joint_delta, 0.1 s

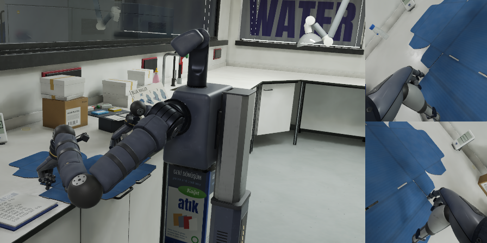R joints 33 44 -35 122 45 -94 32, 464 -196 24, -20 -6 -98, 94 27 -21, 69, tips 15 -12 123, 16 100 125, 6 44 75, -10 40 66, -21 39 60. L joints 27 58 -29 123 54 -84 30, 451 275 24, -20 5 -98, -95 23 21, 71, tips 15 12 123, 15 -104 124, 6 -44 75, -10 -40 66, -22 -39 60. Torso joints 714. Base. Camera -461 1374 622, 37 -90 -23, -92 -39 6

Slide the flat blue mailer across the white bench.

R499499498505500499500499t500500500i500496501m500500500r501500500l500500500 L492509505503506505499501t500500500i500497499m500500500r500500501l500500500 B500500500
